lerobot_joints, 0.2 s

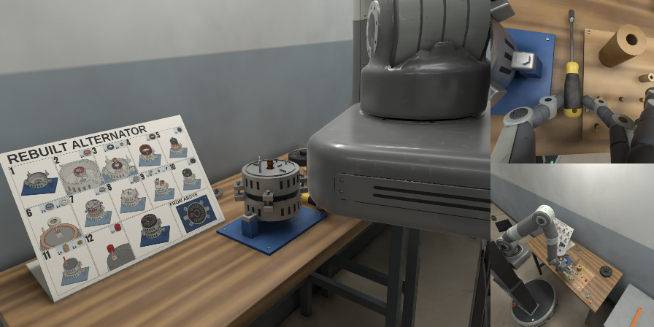R joints 68 48 -1 137 135 36 -119, 287 -354 21, 40 -21 -89, -26 -96 11, 32, tips 0 -27 176, 30 125 157, 0 28 178, -30 124 157. Torso joints 855. Base. Camera 21 530 433, 47 -82 -31, -88 -48 -7
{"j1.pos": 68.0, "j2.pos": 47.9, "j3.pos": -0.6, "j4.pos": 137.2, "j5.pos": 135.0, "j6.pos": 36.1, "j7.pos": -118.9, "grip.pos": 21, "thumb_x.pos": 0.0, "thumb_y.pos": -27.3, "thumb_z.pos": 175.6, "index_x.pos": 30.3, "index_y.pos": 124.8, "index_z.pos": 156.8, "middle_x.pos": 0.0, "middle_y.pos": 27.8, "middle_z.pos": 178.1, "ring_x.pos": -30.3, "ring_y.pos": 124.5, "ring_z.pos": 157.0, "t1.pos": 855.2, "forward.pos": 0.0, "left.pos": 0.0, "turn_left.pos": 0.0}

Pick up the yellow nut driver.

{"j1.pos": 68.2, "j2.pos": 48.3, "j3.pos": -0.4, "j4.pos": 137.0, "j5.pos": 134.8, "j6.pos": 35.9, "j7.pos": -118.7, "grip.pos": 8, "thumb_x.pos": 0.0, "thumb_y.pos": -4.7, "thumb_z.pos": 166.1, "index_x.pos": 30.3, "index_y.pos": 117.5, "index_z.pos": 163.0, "middle_x.pos": 0.0, "middle_y.pos": -9.0, "middle_z.pos": 161.0, "ring_x.pos": -30.3, "ring_y.pos": 117.5, "ring_z.pos": 163.0, "t1.pos": 855.0, "forward.pos": 0.0, "left.pos": 0.0, "turn_left.pos": 0.0}
